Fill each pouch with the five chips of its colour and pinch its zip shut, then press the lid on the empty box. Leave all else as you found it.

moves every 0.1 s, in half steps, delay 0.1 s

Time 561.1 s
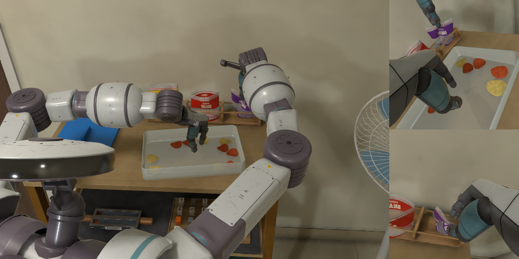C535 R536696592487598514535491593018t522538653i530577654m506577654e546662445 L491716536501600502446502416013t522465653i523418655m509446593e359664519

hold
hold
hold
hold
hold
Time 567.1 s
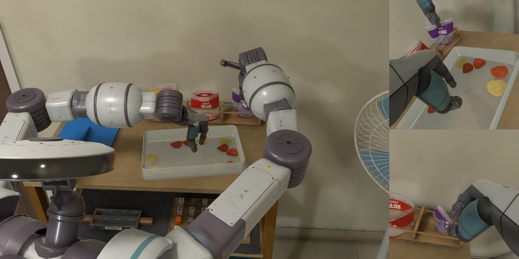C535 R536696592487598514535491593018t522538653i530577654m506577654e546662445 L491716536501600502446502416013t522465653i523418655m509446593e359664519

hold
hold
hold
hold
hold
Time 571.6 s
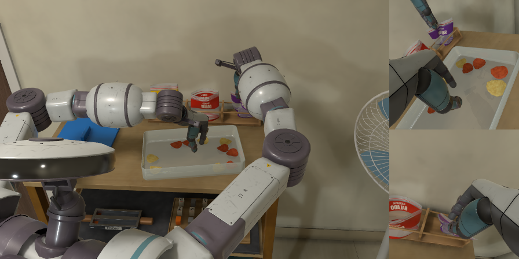C535 R532696592487598514535491593003t521546653i530569655m506569654e545661446 L491716536501600502446502416013t522465653i523418655m509446593e359664519

Rt500504500i500495500m500495500
Rt500506500i500494499m500495500
Ri500494499m500495500
Rt501507498m500498499
Rt502512496i499490497m500496498
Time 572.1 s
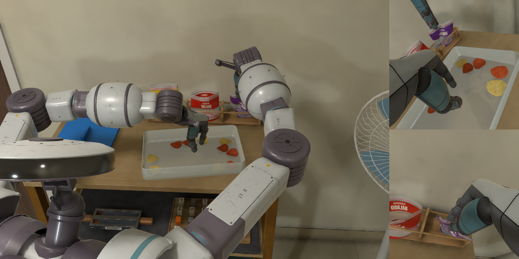C535 R532696592487598514535491593000t520547655i530566656m506563655e545661446 L491716536501600502446502416013t522465653i523418655m509446593e359664519

Rt502515495i499488496m500495497
hold
Rm501496498
hold
hold
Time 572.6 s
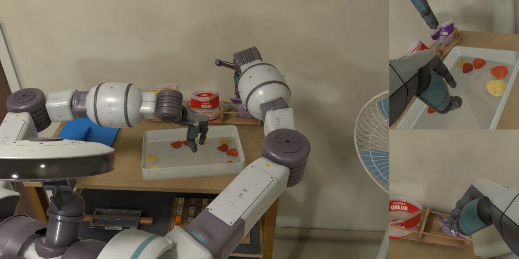C535 R532696592487598514535491593000t520550653i530561654m505560654e545661446 L491716536501600502446502416013t522465653i523418655m509446593e359664519

hold
hold
hold
hold
hold
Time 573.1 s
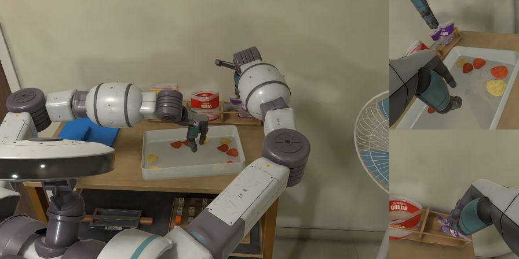C535 R532696592487598514535491593000t519551653i530561654m506561654e545661446 L491716536501600502446502416013t522465653i523418655m509446593e359664519

hold
hold
hold
hold
hold
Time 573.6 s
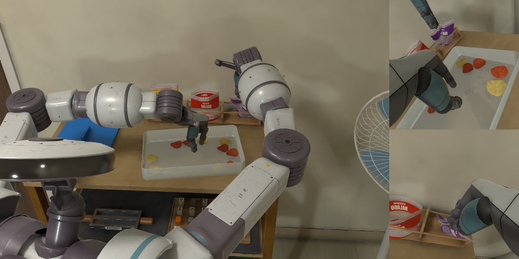C535 R532696592487598514535491593000t518551653i530561654m506561654e545661446 L491716536501600502446502416013t522465653i523418655m509446593e359664519

hold
hold
hold
hold
hold
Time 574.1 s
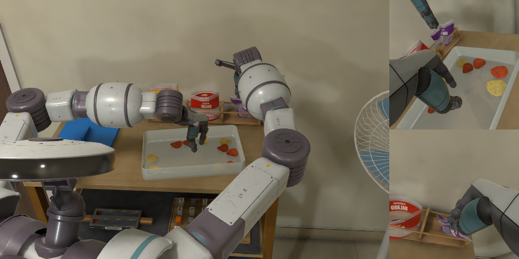C535 R532696592487598514535491593000t518551653i530561654m506561654e545661446 L491716536501600502446502416013t522465653i523418655m509446593e359664519

hold
hold
hold
hold
hold
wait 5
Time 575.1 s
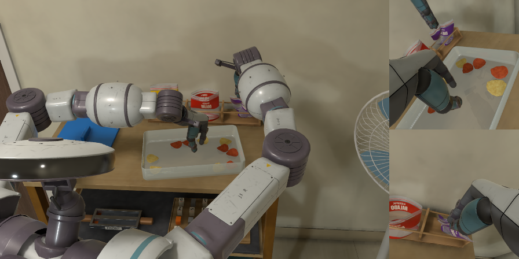C535 R532696592487598514535491593000t518551653i530561654m506561654e545661446 L491716536501600502446502416013t522465653i523418655m509446593e359664519

hold
hold
hold
hold
hold
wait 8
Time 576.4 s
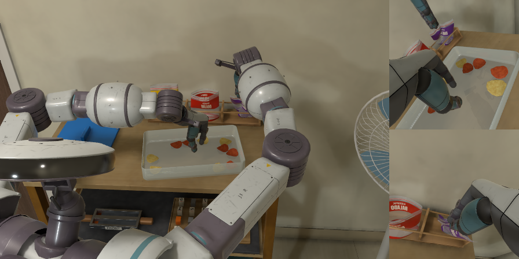C535 R532696592487598514535491593000t518551653i530561654m506561654e545661446 L491716536501600502446502416013t522465653i523418655m509446593e359664519

hold
hold
hold
hold
hold
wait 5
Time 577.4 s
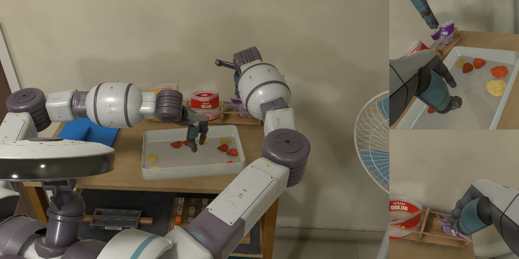C535 R532696592487598514535491593000t518551653i530561654m506561654e545661446 L491716536501600502446502416013t522465653i523418655m509446593e359664519

hold
hold
hold
hold
hold
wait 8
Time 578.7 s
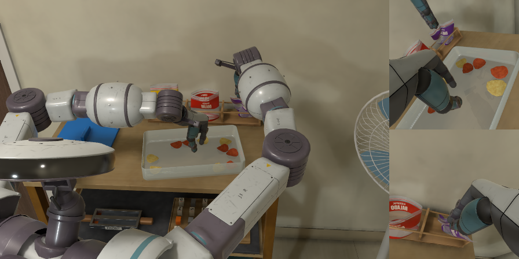C535 R532696592487598514535491593000t518551653i530561654m506561654e545661446 L491716536501600502446502416013t522465653i523418655m509446593e359664519

hold
hold
hold
hold
hold
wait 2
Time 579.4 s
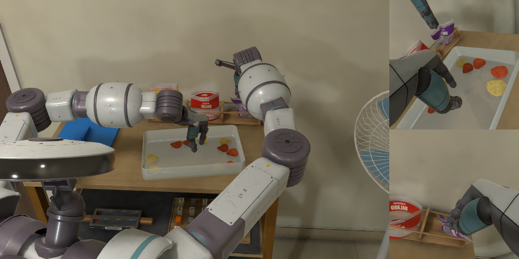C535 R532696592487598514535491593000t518551653i530561654m506561654e545661446 L491716536501600502446502416013t522465653i523418655m509446593e359664519

hold
hold
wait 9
Rt504507498i499497499m500500499
Rt503497500i500508502m500509501
Rt503487500i500517500m500515500
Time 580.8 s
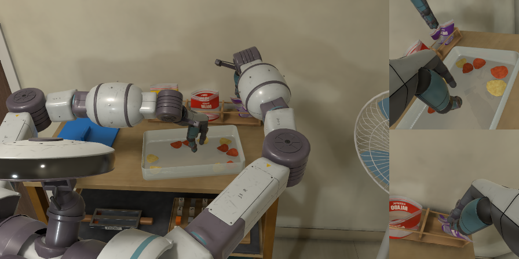C535 R532696592487598514535491593000t518551653i530561654m506562654e545661446 L491716536501600502446502416013t522465653i523418655m509446593e359664519

Rt503485501i500516501
Rt501488500i500515500m500511500
Ri500507499
hold
hold
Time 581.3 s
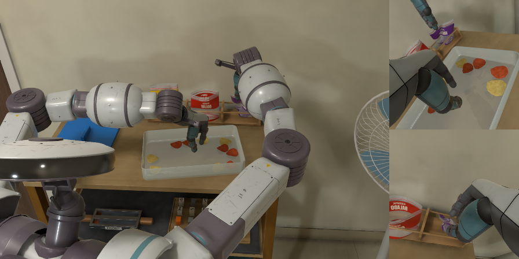C535 R532696592487598514535491593023t521536653i530580655m506579654e545661446 L491716536501600502446502416013t522465653i523418655m509446593e359664519

hold
hold
hold
hold
R502486500
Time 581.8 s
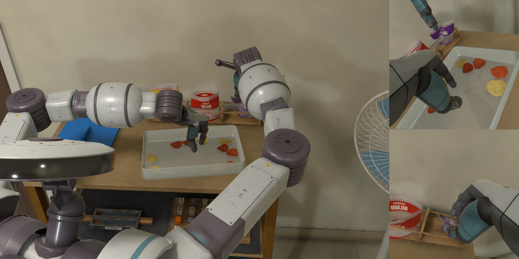C535 R532696592487598514535491593024t521536653i530580654m506580654e545661446 L491716536501600502446502416013t522465653i523418655m509446593e359664519

R504468499
R509456496
R514456493
R514470493
R507488498
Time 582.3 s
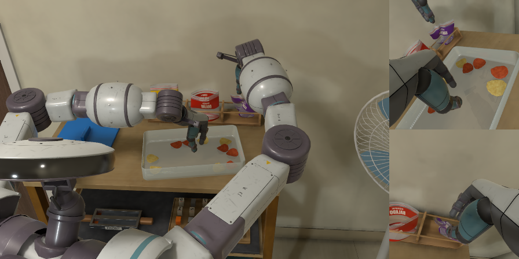C535 R533688591487598514535491593024t521536653i530580654m506581654e545658446 L491716536501600502446502416013t522465653i523418655m509446593e359664519

hold
hold
hold
hold
R492514500502510490500
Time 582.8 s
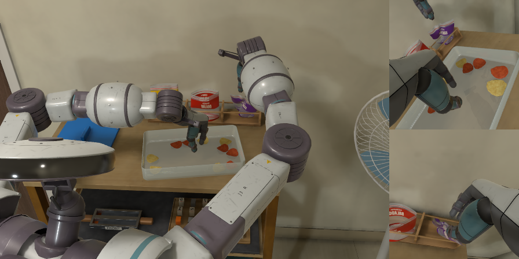C535 R534687591487598514535491593024t521536653i530580654m506581654e545657446 L491716536501600502446502416013t522465653i523418655m509446593e359664519

R484530500505520481500
R479538501507522479500
R485536504506518483500
R494540507503510488500
R501540506
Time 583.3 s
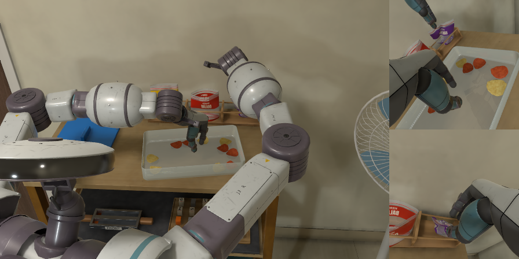C535 R532696592504598520547481586024t521536653i530580654m506581654e545657446 L491716536501600502446502416013t522465653i523418655m509446593e359664519

R501526504
hold
hold
hold
hold
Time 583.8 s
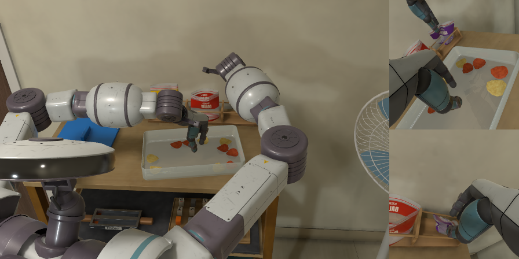C535 R532699593505598520547481586024t521536653i530580654m506581654e545659446 L491716536501600502446502416013t522465653i523418655m509446593e359664519

R502502500
hold
R502502499
hold
hold
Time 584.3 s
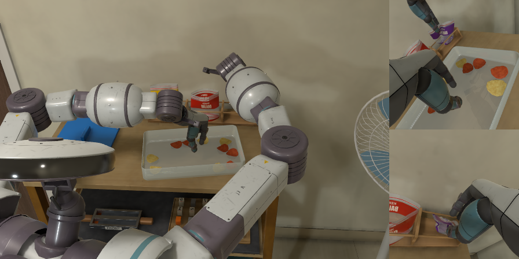C535 R532699592505598519547481586024t521536653i530580654m506581654e545659446 L491716536501600502446502416013t522465653i523418655m509446593e359664519

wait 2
Rt500503500i500498500m500497500
Rt500505500i500496500m500495500
Rm500495500
Rt500504500i500496500m500495500
Rt500503500i500496500m500495500
Rt500503500i500496500m500495500
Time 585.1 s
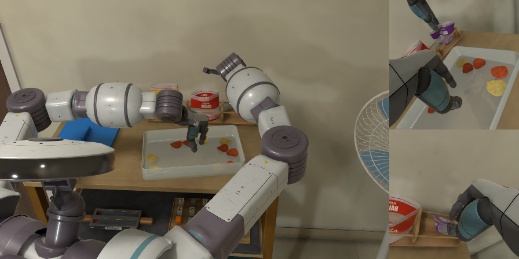C535 R532699592505598519547481586013t522541653i530575654m506574654e545659446 L491716536501600502446502416013t522465653i523418655m509446593e359664519

Rt500504500i500496500m500495500
Ri500496500m500495500
Rt500504500i500496500m500495500
Rt500504500i500495500m500495500
Rt500504500i500495500m500495500
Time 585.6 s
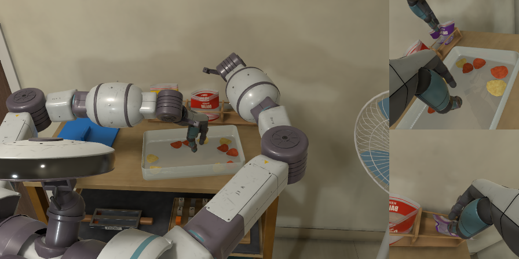C535 R532699592505598519547481586002t522545653i530570655m506567655e545659446 L491716536501600502446502416013t522465653i523418655m509446593e359664519

Rt500504500i500495500m500495500
Rt500505500i500494500
Rt500505500i500493499
Rt500507498i499494498m500497498
Rt501512496i499491497m500496498
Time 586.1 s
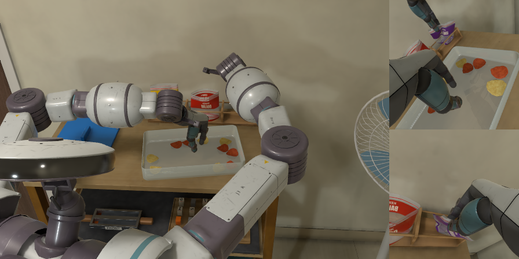C535 R532699592505598519547481586000t521546655i530566656m506562656e545659446 L491716536501600502446502416013t522465653i523418655m509446593e359664519

Rt501516495i499490497m500495498
hold
hold
hold
hold
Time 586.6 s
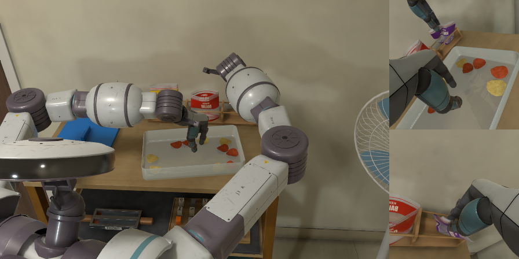C535 R532699592505598519547481586000t521545655i530565656m505561655e545659446 L491716536501600502446502416013t522465653i523418655m509446593e359664519

hold
R500498500
hold
hold
R498500500
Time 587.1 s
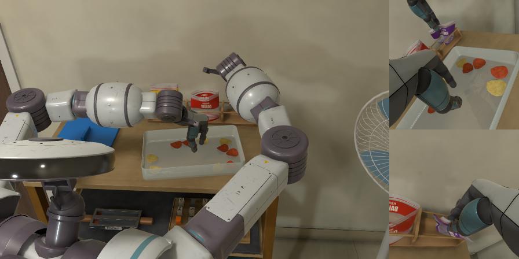C535 R532699592505598519547481586000t521545655i530565656m505561655e545659446 L491716536501600502446502416013t522465653i523418655m509446593e359664519

hold
hold
hold
hold
hold
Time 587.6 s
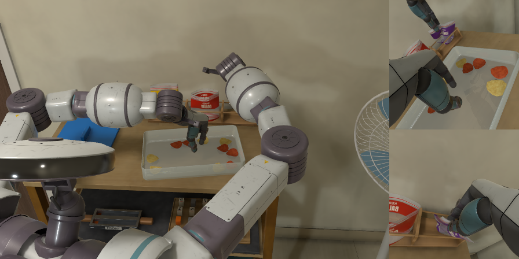C535 R532699592505598519547481586000t521545655i530564655m505561655e545659446 L491716536501600502446502416013t522465653i523418655m509446593e359664519

hold
hold
hold
hold
hold
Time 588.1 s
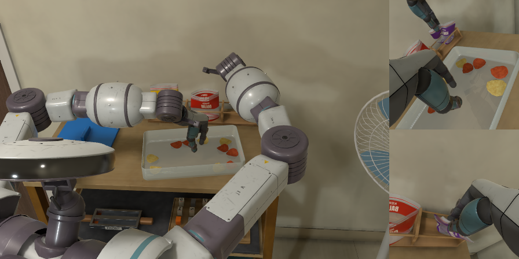C535 R532699592505598519547481586000t521545655i530564655m505561655e545659446 L491716536501600502446502416013t522465653i523418655m509446593e359664519

hold
hold
hold
hold
hold
hold
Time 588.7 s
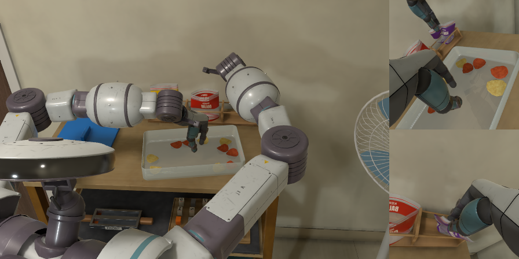C535 R532699592505598519547481586000t521545655i530564655m505561655e545659446 L491716536501600502446502416013t522465653i523418655m509446593e359664519

hold
hold
hold
hold
hold
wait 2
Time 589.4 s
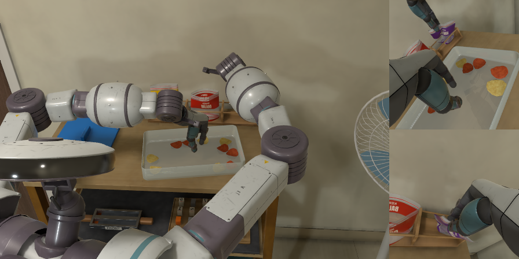C535 R532699592505598519547481586000t521545655i530564655m505561655e545659446 L491716536501600502446502416013t522465653i523418655m509446593e359664519

hold
hold
hold
hold
hold
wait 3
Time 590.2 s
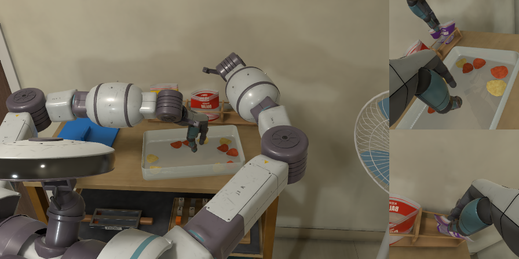C535 R532699592505598519547481586000t521546655i530565656m505561655e545659446 L491716536501600502446502416013t522465653i523418655m509446593e359664519

hold
hold
hold
hold
hold
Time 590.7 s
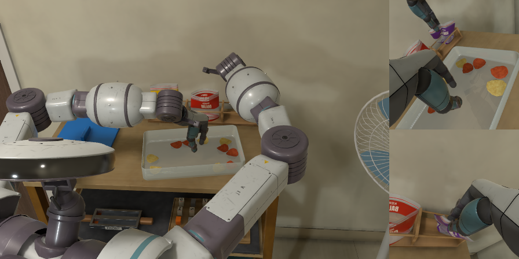C535 R532699592505598519547481586000t521546655i530565656m505561655e545659446 L491716536501600502446502416013t522465653i523418655m509446593e359664519

hold
hold
hold
hold
hold
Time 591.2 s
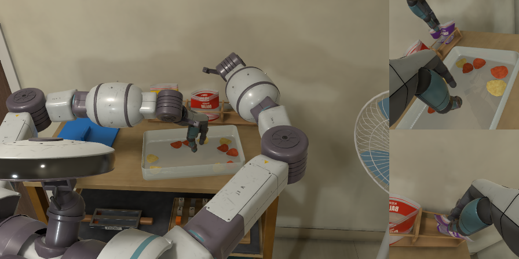C535 R532699592505598519547481586000t521546655i530565656m505561655e545659446 L491716536501600502446502416013t522465653i523418655m509446593e359664519

hold
hold
hold
hold
hold
